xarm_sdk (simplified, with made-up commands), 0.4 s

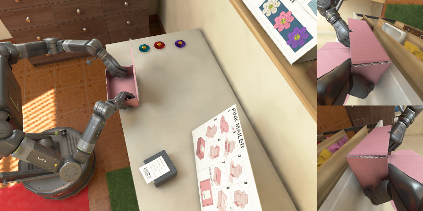R 608 -113 823, 67 -13 -73, 19 98 0, 4, tips 18 35 123, 20 54 124, 4 54 124, -12 55 121, -28 55 109. L 630 114 823, 70 -4 -72, 5 100 0, 4, tips 12 -39 122, 21 -56 124, 3 -59 124, -13 -60 121, -28 -60 109. Base. Camera 514 -781 1878, 19 49 -85, 94 -35 1
right.set_servo_cartesian([608.2, -113.2, 823.0, 179.8, 43.2, 168.8])
right.set_gripper_position(35)
right.move_thumb(18.0, 35.0, 122.9)
right.move_index(19.9, 53.6, 123.8)
right.move_middle(3.8, 54.5, 123.8)
right.move_ring(-12.2, 54.6, 121.2)
right.move_little(-27.8, 54.8, 109.4)
left.set_servo_cartesian([630.0, 114.4, 822.6, -179.9, 44.3, 177.2])
left.set_gripper_position(35)
left.move_thumb(12.4, -38.6, 122.4)
left.move_index(20.9, -56.5, 123.9)
left.move_middle(3.4, -58.7, 124.3)
left.move_ring(-12.9, -60.3, 120.9)
left.move_little(-28.1, -60.4, 108.7)
base.move(0.0, 0.0, 0.0)

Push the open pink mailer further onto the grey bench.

right.set_servo_cartesian([653.9, -120.8, 821.1, 180.5, 43.0, 169.2])
right.set_gripper_position(0)
right.move_thumb(16.8, 49.2, 117.9)
right.move_index(20.2, 49.0, 122.0)
right.move_middle(4.0, 52.5, 122.8)
right.move_ring(-12.2, 52.6, 120.2)
right.move_little(-27.4, 54.2, 108.4)
left.set_servo_cartesian([674.0, 106.8, 821.1, -179.8, 44.2, 177.3])
left.set_gripper_position(0)
left.move_thumb(17.1, -52.5, 117.5)
left.move_index(20.3, -51.9, 122.0)
left.move_middle(4.0, -55.9, 123.2)
left.move_ring(-12.3, -59.3, 121.1)
left.move_little(-27.7, -59.1, 108.4)
base.move(-0.3, 0.1, 0.0)
